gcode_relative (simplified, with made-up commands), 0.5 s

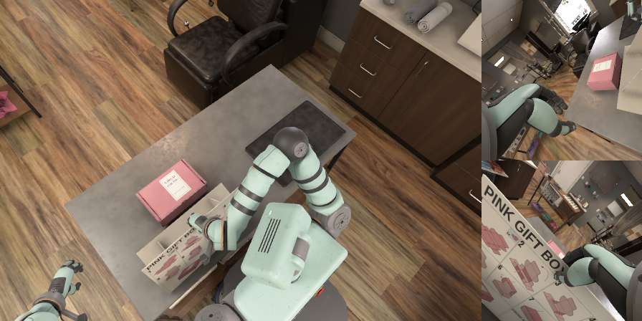R 319 96 279, 5 2 -100, 100 6 6, 0, tips 12 41 103, 19 51 104, 5 50 104. L 420 426 341, 14 -10 -99, -81 57 -17, 24, tips 12 -21 105, 18 -58 105, 4 -58 105. Base. Camera 65 209 1252, 31 -35 -89, -69 -73 4

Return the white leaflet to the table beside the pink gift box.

T1 G91 G1 X22.0 Y-1.1 Z-2.2 A-0.2 B-1.7 C-0.5 S0.8
T1 M100 (thumb) 0.5 -15.1 6.4
T1 M100 (index) 0.9 7.2 2.0
T1 M100 (middle) 0.8 9.2 4.1
